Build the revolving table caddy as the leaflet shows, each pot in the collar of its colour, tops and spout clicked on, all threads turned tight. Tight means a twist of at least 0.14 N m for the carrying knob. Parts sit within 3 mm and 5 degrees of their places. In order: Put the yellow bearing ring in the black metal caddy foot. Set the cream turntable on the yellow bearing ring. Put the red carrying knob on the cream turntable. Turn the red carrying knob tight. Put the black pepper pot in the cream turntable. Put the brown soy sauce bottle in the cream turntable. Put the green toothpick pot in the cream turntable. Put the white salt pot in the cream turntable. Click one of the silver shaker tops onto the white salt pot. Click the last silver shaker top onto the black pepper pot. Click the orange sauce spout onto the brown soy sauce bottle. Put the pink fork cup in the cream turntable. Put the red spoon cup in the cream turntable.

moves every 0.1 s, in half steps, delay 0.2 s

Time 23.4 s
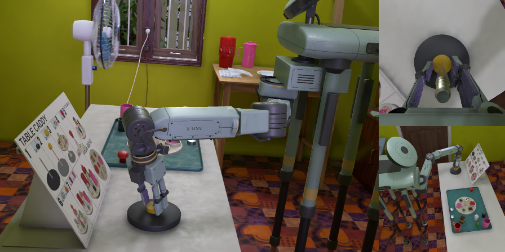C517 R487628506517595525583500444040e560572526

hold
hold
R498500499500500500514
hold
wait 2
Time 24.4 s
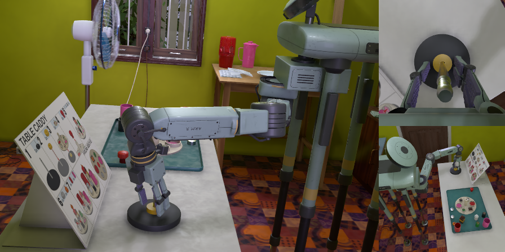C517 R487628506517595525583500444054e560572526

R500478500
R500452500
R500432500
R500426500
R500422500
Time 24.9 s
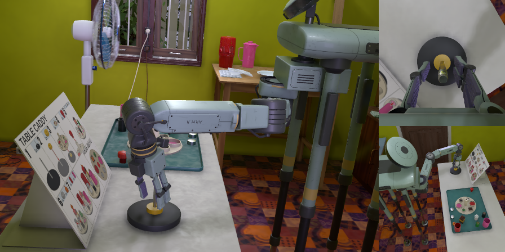C517 R487620506517595525583500444054e559568527

R499422502
R500414506
R500412517500498500492
R498420544497494501500
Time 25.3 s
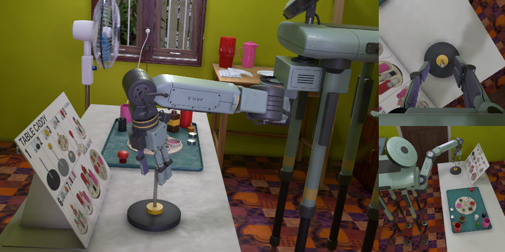C517 R487601506517595525583500444054e557560530

R497440571497492503500
R498470592495490502500e541464504
R496496604495488502500e541480497
R496510609495488502500e533502490
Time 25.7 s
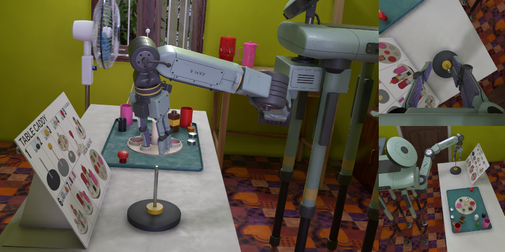C517 R486588523513597522586499450046e562551532

R495514606496488505500e524504491
R495516606496488505500e513510492
R494516608497488503500e500516494
R495516606497488503500e492506499
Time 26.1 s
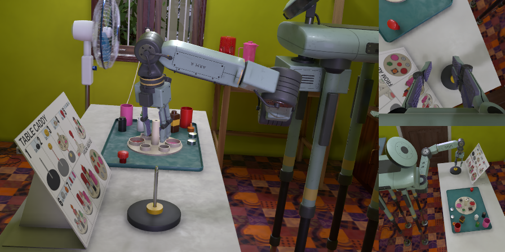C517 R485591544509598518590500457046e567551530

R494516608495486502500
R496514611495486502500
R496516611495488502500e468506506
R496516609495488502500e458514506
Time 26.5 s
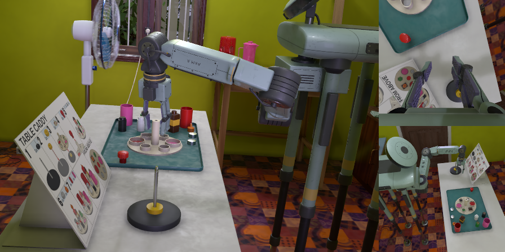C517 R483594567506599514594499466046e564550532

R496516611495488502500e446518509
R496516609495488502500e441510518
R494516608495488502500e433514523
R495514606495488502500e432504532
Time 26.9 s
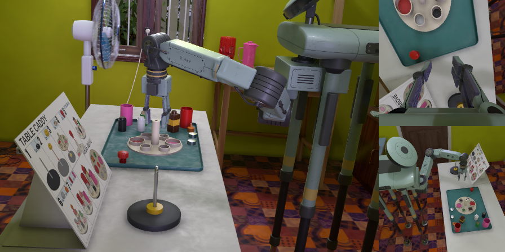C517 R482597591503599510597500474046e553552534

R495514606495488502500e427504538
R497514607495488502500e422506547
R498516605496488501500e426500555
R496516604494488500500e422508562
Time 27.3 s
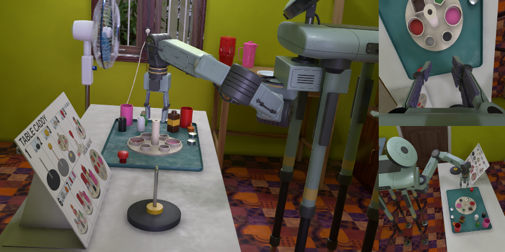C517 R480600615501600505599500484046e536553543

R495516600495490502500e427508566
R497520577497492503500e450500553
R499518551497494501500e471496536
R498510523
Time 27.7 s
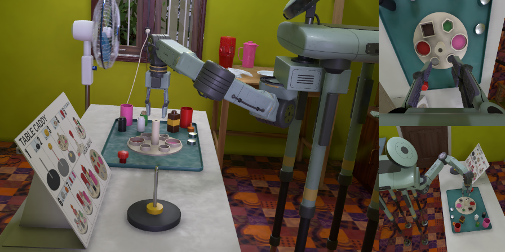C517 R479605637500600500600500492046e521553556

hold
hold
hold
hold
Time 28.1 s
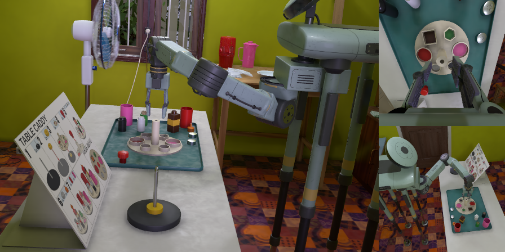C517 R479606638500600500600500493046e519553558

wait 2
R499520502
R499540502
R499550502
R499550502
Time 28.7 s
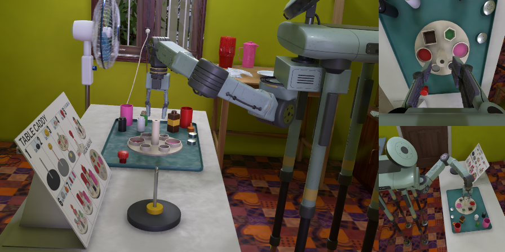C517 R479610639500600500600500492046e519555558

R502538501
R500520500
hold
hold
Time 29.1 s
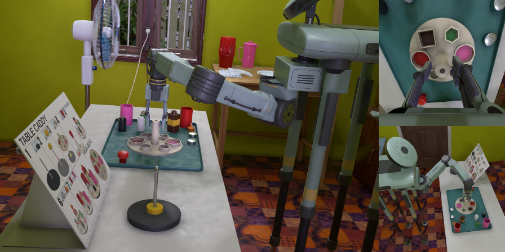C517 R479618639500600500600500492046e518559557

R500500500500500500460
R500500500500500500460
R500500500500500500460
R500500500500500500460
